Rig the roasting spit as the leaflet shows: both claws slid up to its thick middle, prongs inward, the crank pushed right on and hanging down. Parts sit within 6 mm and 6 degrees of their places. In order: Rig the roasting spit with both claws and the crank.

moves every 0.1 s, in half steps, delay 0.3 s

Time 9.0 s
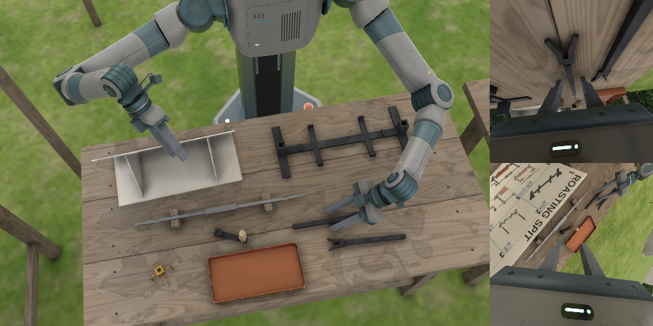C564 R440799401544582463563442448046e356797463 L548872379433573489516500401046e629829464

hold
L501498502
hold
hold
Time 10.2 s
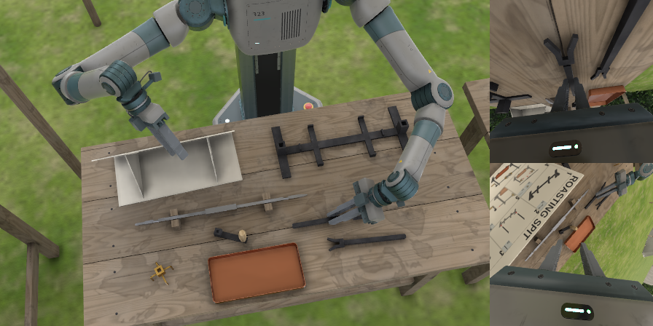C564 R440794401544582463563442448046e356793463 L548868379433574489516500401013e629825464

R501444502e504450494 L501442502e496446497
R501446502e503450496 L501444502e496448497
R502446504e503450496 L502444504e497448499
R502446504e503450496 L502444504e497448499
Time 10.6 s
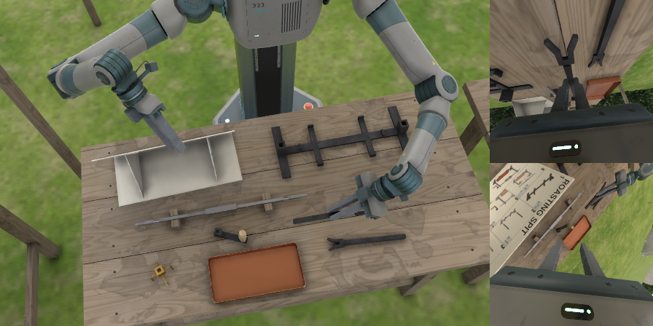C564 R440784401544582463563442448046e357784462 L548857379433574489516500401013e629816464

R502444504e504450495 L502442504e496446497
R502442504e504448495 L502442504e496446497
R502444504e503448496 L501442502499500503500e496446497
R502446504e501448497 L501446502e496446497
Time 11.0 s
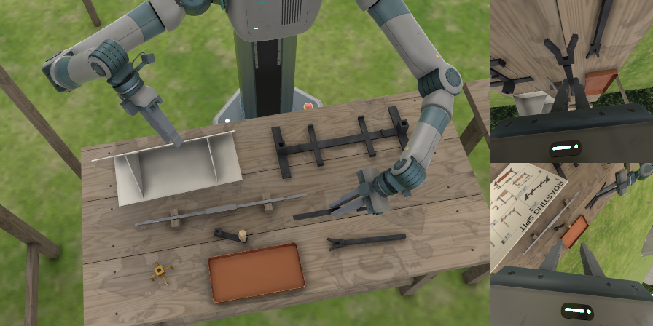C564 R440775401544582463563442448046e357775462 L548849379433574489516500401013e629807464

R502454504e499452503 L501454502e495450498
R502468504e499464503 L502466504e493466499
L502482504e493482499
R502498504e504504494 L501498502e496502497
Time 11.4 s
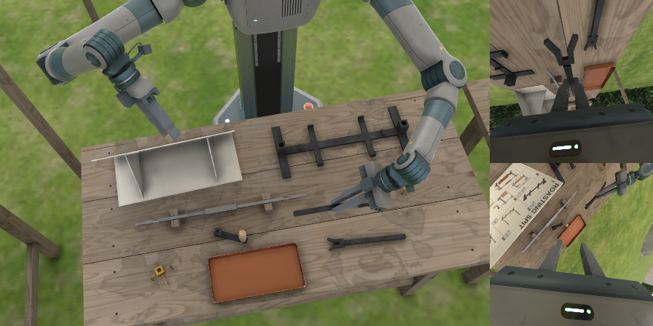C564 R440767401544582463563442448046e357767462 L548840379432573489516500401013e629798464

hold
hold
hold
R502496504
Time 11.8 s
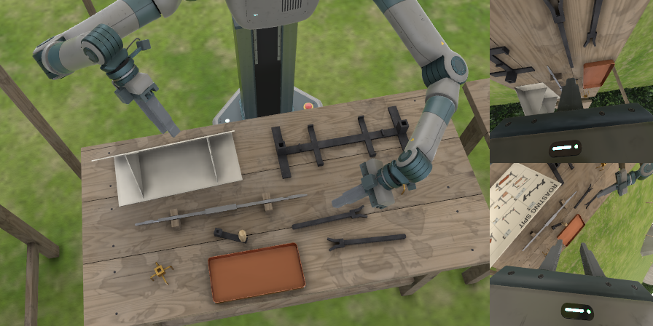C564 R440766401544582463563442448046e356765463 L548839379432573489516500401000e629797464

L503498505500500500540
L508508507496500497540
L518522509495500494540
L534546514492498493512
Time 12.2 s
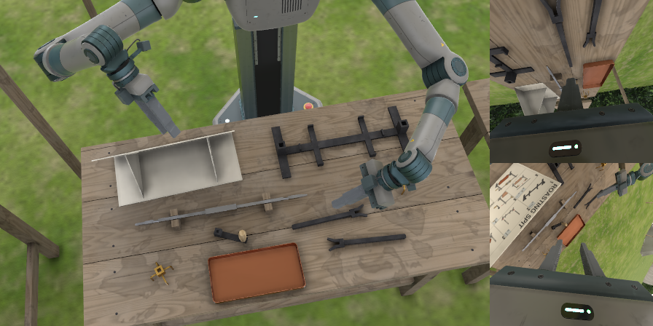C564 R440766401544582463563442448046e357765462 L548839379432573489516500401003e629797464

L551570521495496494500
L555584524497492499500
L552588523505490504500
L535572516505490506500
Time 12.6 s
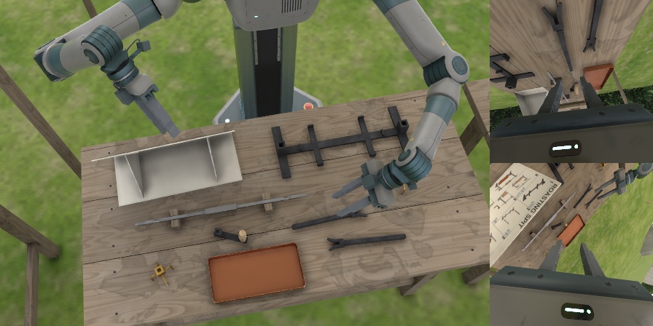C564 R440766401544582463563442448046e357765462 L552845380435575486517496401046e632799468

L516550510505492506500
L503528505
hold
hold
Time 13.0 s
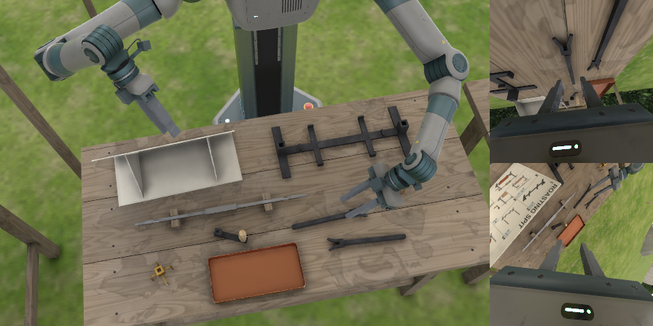C564 R440766401544582463563442448046e357765462 L559858383434573484522499402046e633804474

hold
L494508501
L486520498502500499500
L470540495
L460552491
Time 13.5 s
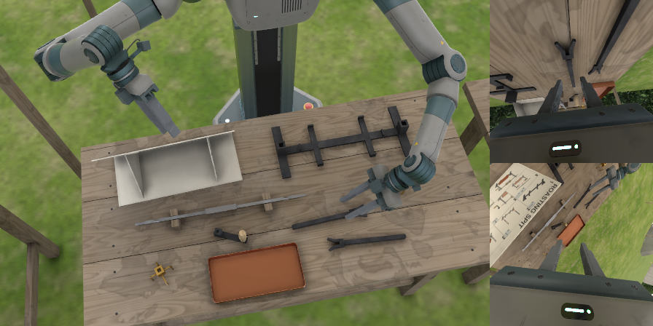C564 R440766401544582463563442448046e357765462 L559859383433573484523500403046e633805474

L453558491
L453554492
L463542494
L474528498
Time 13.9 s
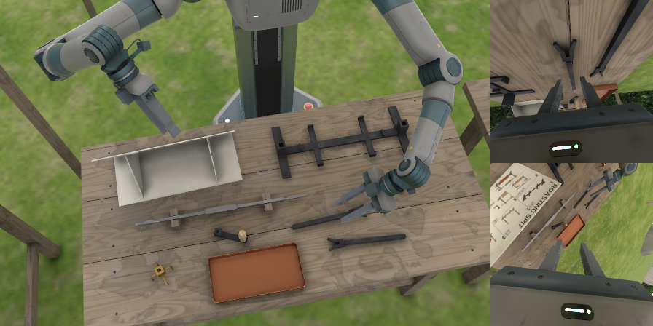C564 R440766401544582463563442448046e357765462 L554866382434573485523501403046e627809472

hold
hold
hold
L501500502500500500460
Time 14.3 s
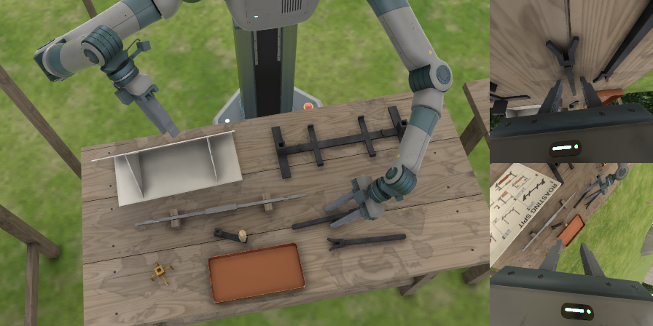C564 R440766401544582463563442448046e357765462 L548873381434573485523501403046e623811470

L501500502500500500460
L501500502500500500466
hold
hold
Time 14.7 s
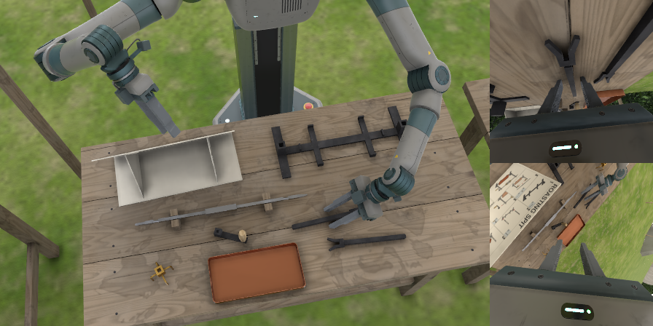C564 R440766401544582463563442448046e357765462 L548873381434573485523500403019e623811470

hold
L500490504
L500480504
L500456504497502499500
L499432503494502496500
L500408509487504491500
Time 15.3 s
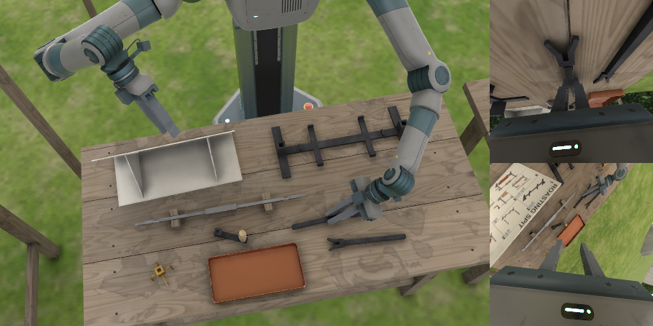C564 R440766401544582463563442448046e357765462 L547873381434573485523500403013e623811470

L498390519479506486500
L499382525470508481500
L498388530468508481500
L496410527471508483500
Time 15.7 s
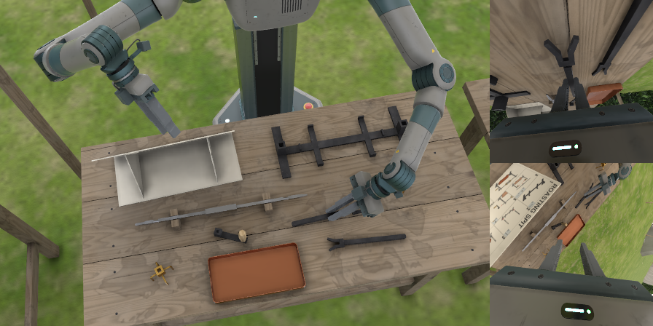C564 R440766401544582463563442448046e357765462 L547863381436575482522496402013e629806470

L497434521480506488500
L498460514
hold
L500492504
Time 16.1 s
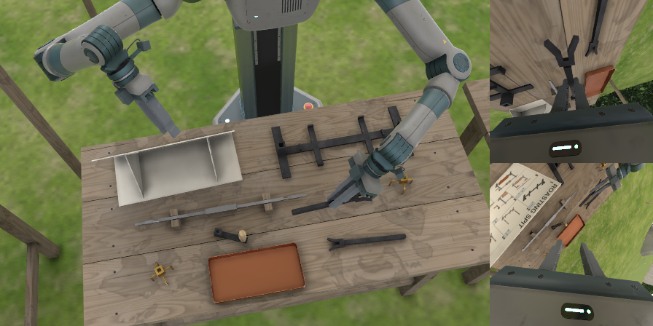C564 R440766401544582463563442448046e357765462 L547847385444578472516477404013e636800472

L501494502498500501500
hold
hold
hold
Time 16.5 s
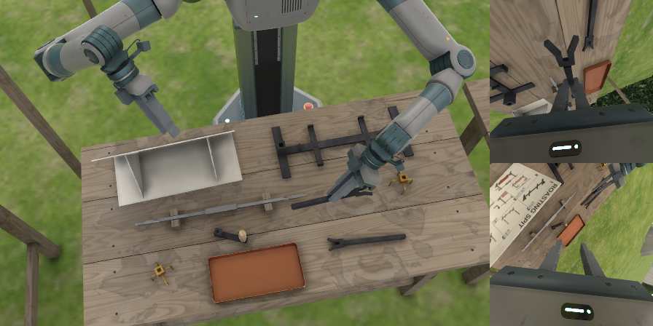C564 R440766401544582463563442448046e357765462 L546843386445578471515474404013e636799472

B500500502
B500499510
B499499521
B499498532
B499497542
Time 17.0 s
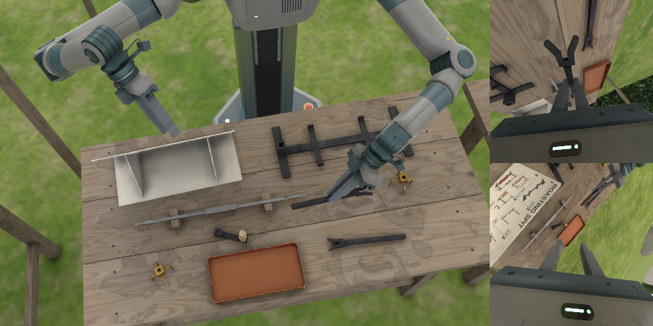C564 R441766401544582463563442448046e357765461 L547843386446578470515474405013e637799474

B499496553
B498496562
B498495569
B498495575
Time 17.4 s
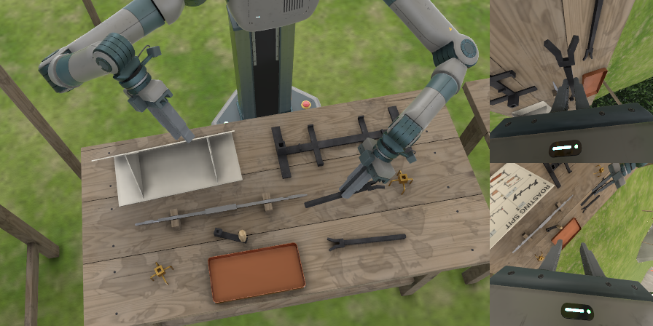C564 R454766396548582468568442454046e366765445 L561843392449578465524474407013e643799490

B498494580
B498494583
B498494584
B498494584
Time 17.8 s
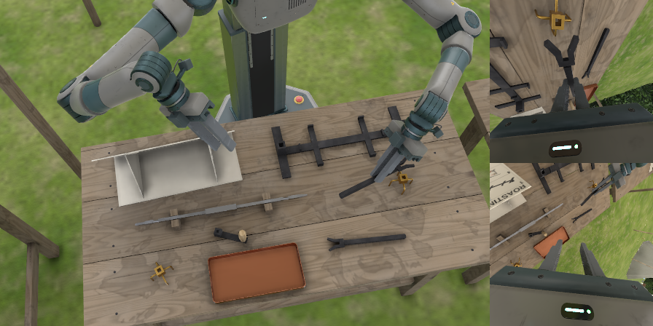C564 R482766389553582478576442469046e388765419 L588843406457578455542474413013e649799520

B498494583
B498495580
B498495574
B498495568
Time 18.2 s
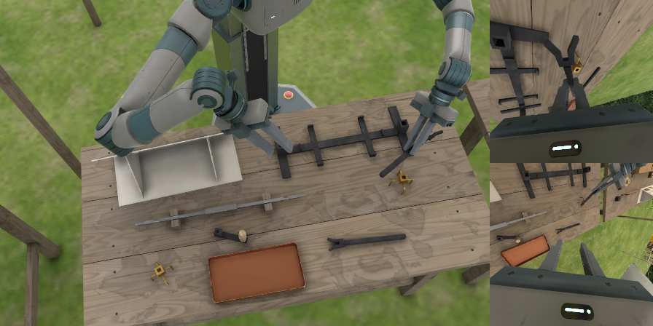C564 R517766388557582491581442488046e418765395 L616843430469578446562474426013e648799555

B498496560
B499497552
B499497541
L499498503 B499497531
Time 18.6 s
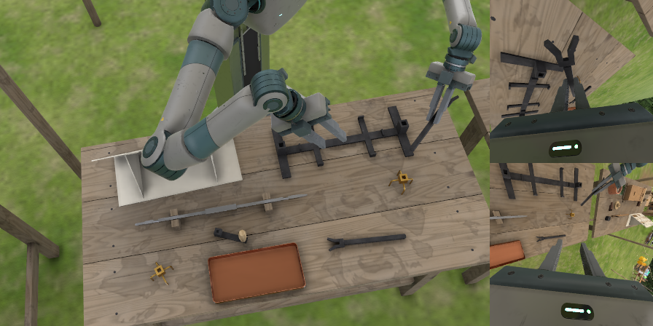C564 R547766395557582503582443505046e447765382 L635843456480578441576474440013e641799584

B499499520
hold
hold
hold
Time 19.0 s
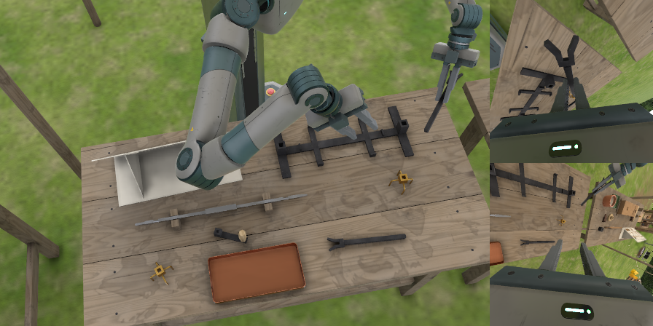C564 R562766401557582509581443513046e462765377 L643843472487578439582474449013e636799597

hold
R498512496504508498500 L490494498498504496500
R499530489507518496500 L478490493495510491500
R499562476515536495500e414486517 L456486484490520485500
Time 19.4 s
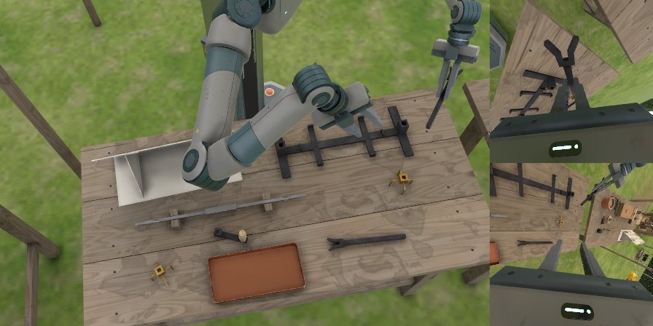C564 R563766401557582510581442514046e462765377 L643843473487578439582474449013e635799597

R499590462525550492500e381462527 L437480478486530478500
R498616452533562490500e365434535 L418476472483540471500
R496632444538568487500 L409472470481546467500
R496642439545570486500 L402472467479550463500
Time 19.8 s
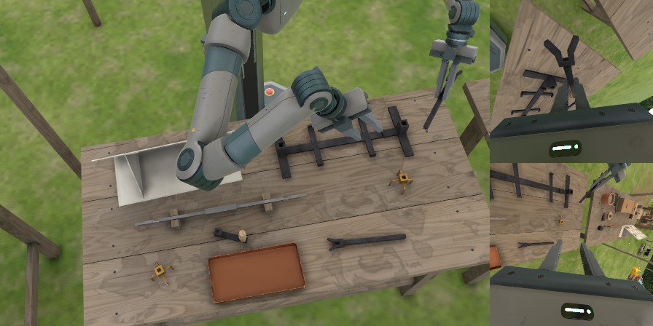C564 R563772399559580507580441502046e451763379 L639843471488577438577468445013e635800597

R495648437548568489500 L400472468478552462500
R494650436553564489500 L399472469477552460500
R492652437554560491500 L397472470477554460500
R490652436554556492500 L393472471477556460500e503498467
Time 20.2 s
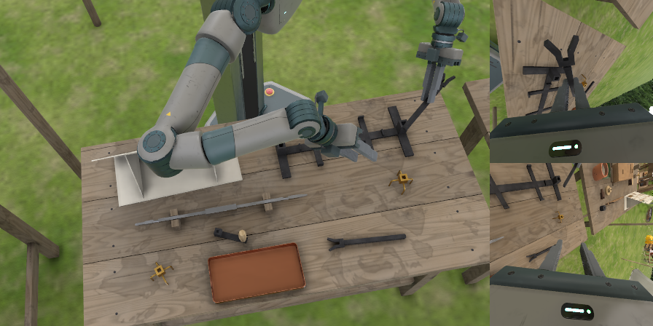C564 R563793389566575501569440460046e434751385 L625839466485574434554450432013e635801594

R487652435555552497500 L392472472476558458500
R489652434554550500500 L392470474476560458500
R491650435552548500500 L392472474476560458500
R496648439548544502500 L392472474475562456500
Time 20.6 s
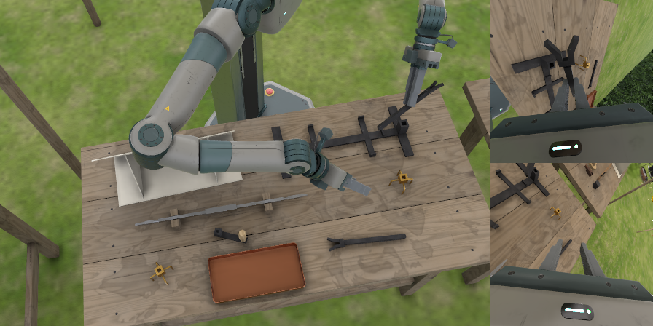C564 R563817379570572501547456424046e433752386 L608835460481569430518433428013e635802589

R500644444547540503500 L392474477474562457500e505484444
R511626456540534504500 L390472478474564457500
R518606469531526504500 L391472479472566458500
R520574483520516503500 L391474479472568458500
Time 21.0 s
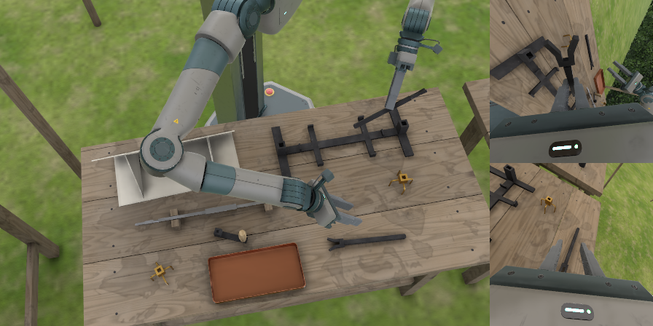C564 R562842368570571505525481405046e437768385 L591831455473566430477425438013e635801581

R517544494 L389474480472570458500
R511520499504504503500 L390476482470572459500e505458417
L390476482470574459500e504448411
L388476483469576462500e502444407
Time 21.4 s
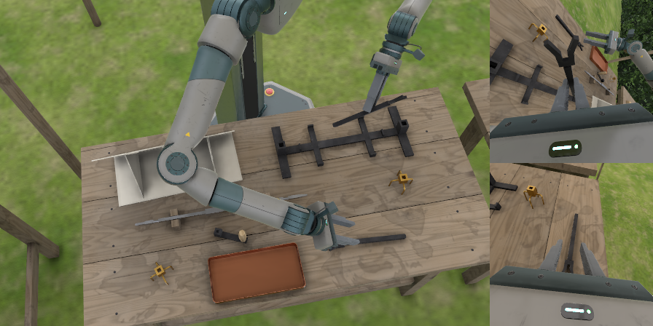C564 R564859362569571508512499401046e443782386 L573827451463563432441427465013e636796571

L389478485467578463500
L389480485466580464500
L390480487464582465500
L390480487465584466500
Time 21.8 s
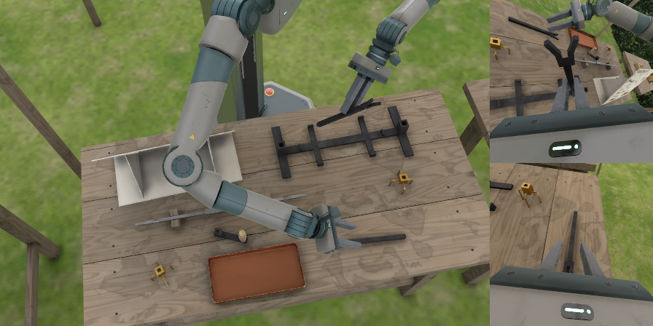C564 R566861362569572508511500401046e444783386 L555824448450563440419442506013e637788556

L389482489464586469500
L389486489463588472500
L390490491460590475500
L398498494461588477500
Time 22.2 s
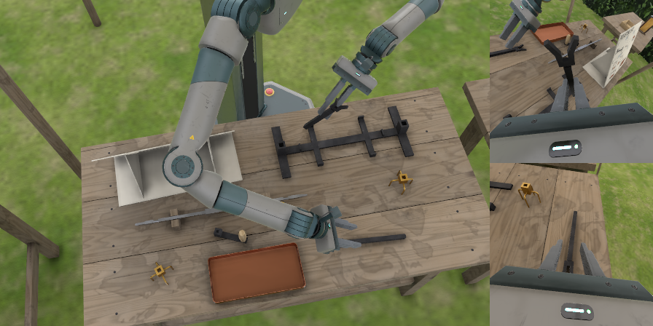C564 R566861362569572508511500401046e444783386 L538822445438564454423463552013e633781539

L408508495464582482500
L429518498470566486500
L451526500478550491500
L472526503
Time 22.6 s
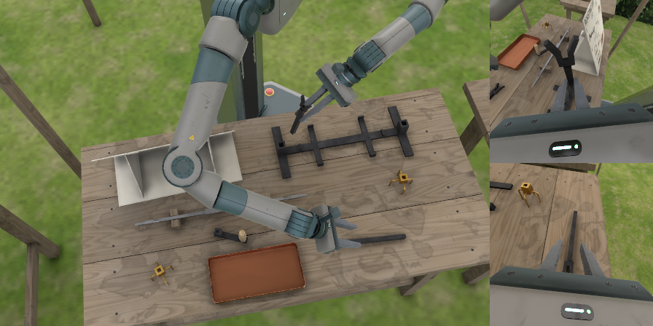C564 R566861362569572508511500401046e444783386 L521821443430566474455487589013e622780522

L487522505495514498500
L497512504
L499504503
hold
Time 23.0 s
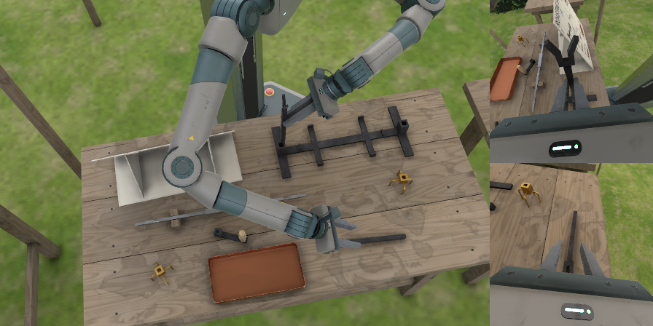C564 R565861362569572508511500401046e444783386 L512826442428568486481500598013e616784517

hold
hold
L499498503
L499500503
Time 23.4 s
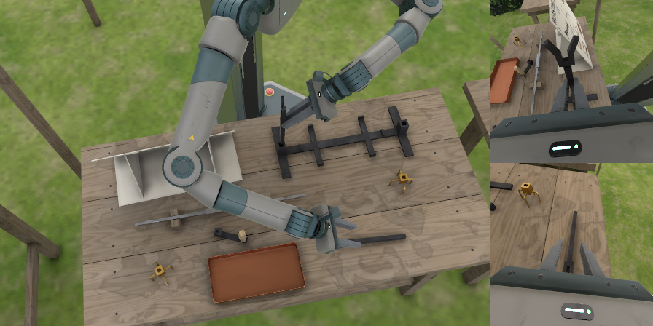C564 R566861362569572508511500401046e444783386 L512827442428568487482500598013e616784516

L497506504500502500500
L497512504
L497518504
L499526503
L499536503
L500544504
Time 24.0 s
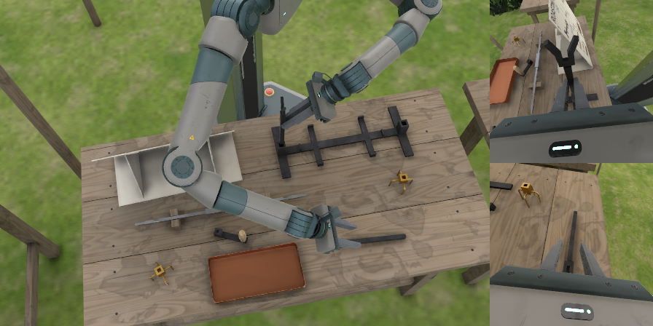C564 R566861362569572508511500401046e444783386 L512829442428568488482499598013e615785516

L500552504
L499554503
L499546503
L499532503
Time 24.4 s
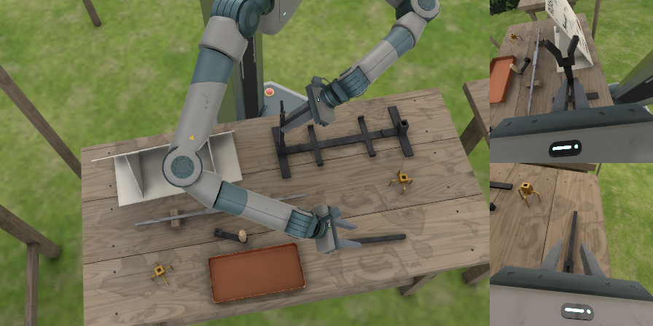C564 R566861362569572508511500401046e444783386 L512835442428568488483499598013e614790517

L499516503
L501506502499500498500
hold
hold
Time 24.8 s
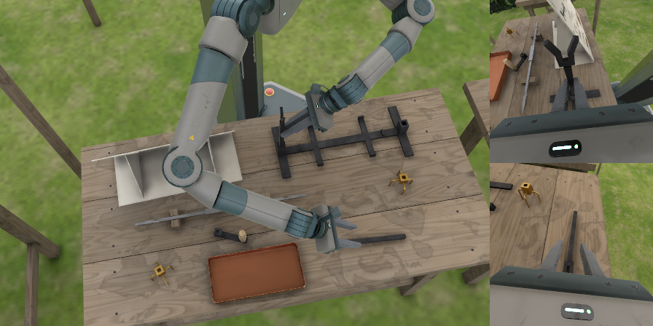C564 R566861362569572508511500401046e444783386 L512843442428568488483499598013e612794518

hold
R506506504
R517516503499502498500
R531532504
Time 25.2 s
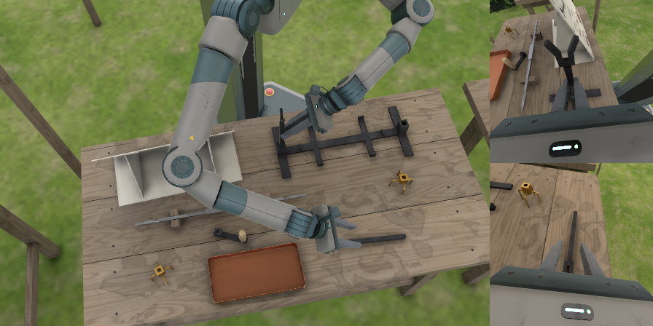C564 R566861362569572508511500401046e444783386 L512843442428568488483500598013e612793518

R545546504
R548548507
R546546506
R534532505
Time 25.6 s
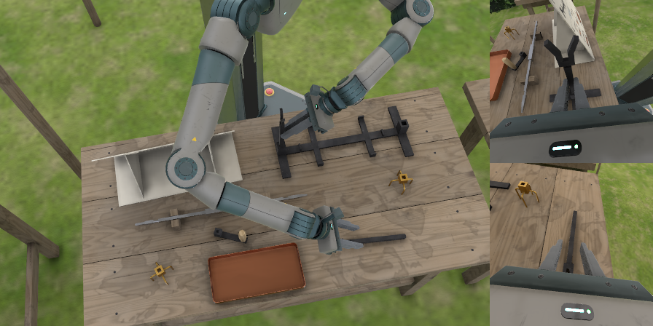C564 R570865362569572507510500401046e448788387 L512843442428568488483500598013e612794518

R522520504
hold
hold
hold
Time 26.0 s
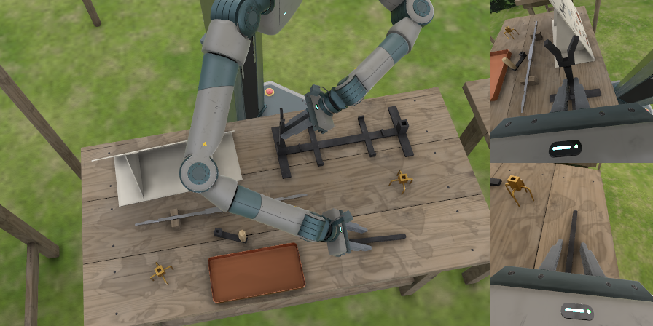C564 R576872362569572507510500401046e454795388 L512843442428568488483500598013e612794518

R499498503
R499498503500500500460
R499498503500500500460
R499496503500500500460
R499496503498500501487
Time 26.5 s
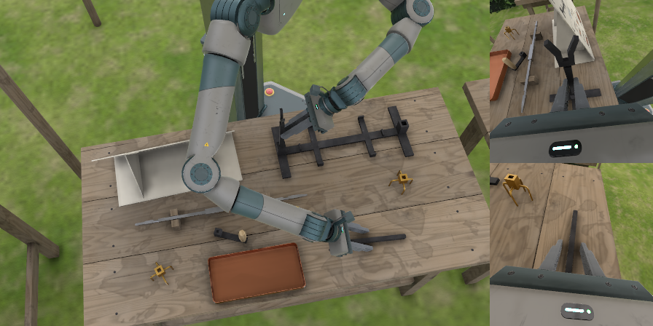C564 R576873363569572507510500400044e455796388 L512843442428568488483500598013e612794518

hold
hold
R499496503500500500500
hold
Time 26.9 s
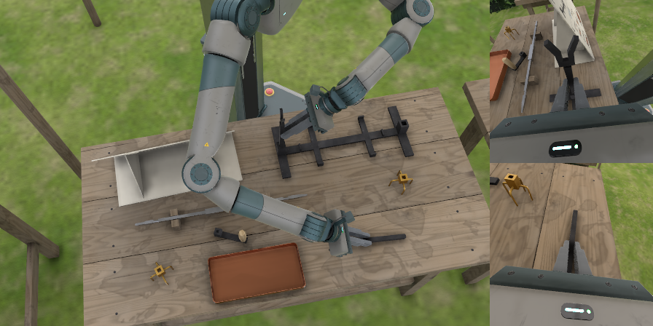C564 R576873363569572507510500400014e455796388 L512843442428568488483500598013e612794518

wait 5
R502494504
hold
hold
hold
hold
L500498504500500500526
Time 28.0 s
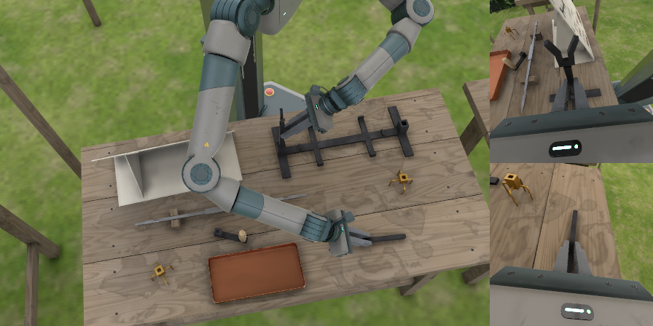C564 R577873363569572507510500400014e455796388 L512843442428568488483500598013e612794518

hold
hold
hold
hold
L499498503
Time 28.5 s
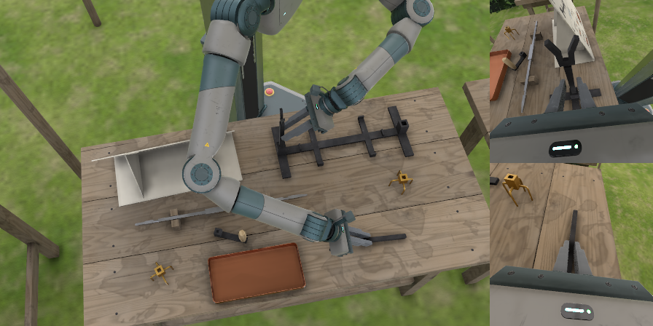C564 R577873363569572507510500400014e455796388 L512843442428568488483499598039e612794518

R499490503 L502494504
R499480503 L509488504
R500462504497498499500 L522478507
R501442506493494499500 L536464509
